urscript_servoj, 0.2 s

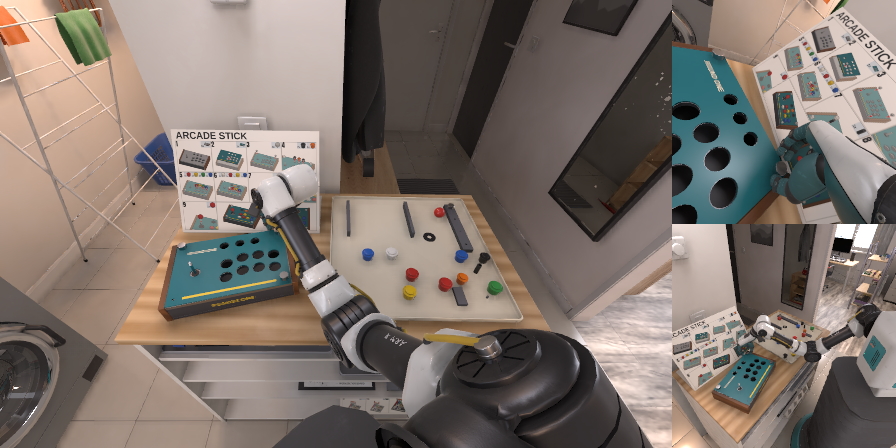R joints 35 7 89 11 -86 -6, 600 -266 74, -1 0 -100, 99 12 -1, 28, tips 15 25 124, 23 68 125, 7 68 125, -10 40 66, -22 39 59. Torso joints 364. Base. Head -38 42. Camera 71 -55 611, 57 -46 -69, -61 -79 2
servoj([0.6151, 0.1284, 1.5450, 0.1969, -1.4989, -0.1088])
rq_move(182)
set_thumb([0.015, 0.025, 0.124])
set_index([0.023, 0.068, 0.125])
set_middle([0.007, 0.068, 0.125])
set_ring([-0.010, 0.040, 0.066])
set_little([-0.022, 0.039, 0.059])
set_torso([0.364])
set_base([0.000, 0.000, 0.0000])
set_head([-0.6618, 0.7331])

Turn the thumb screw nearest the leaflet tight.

servoj([0.6916, 0.2418, 1.4390, 0.5886, -1.5697, -0.5355])
rq_move(201)
set_thumb([0.015, 0.029, 0.124])
set_index([0.023, 0.066, 0.125])
set_middle([0.007, 0.063, 0.125])
set_little([-0.021, 0.039, 0.059])
set_base([0.000, 0.000, 0.0005])
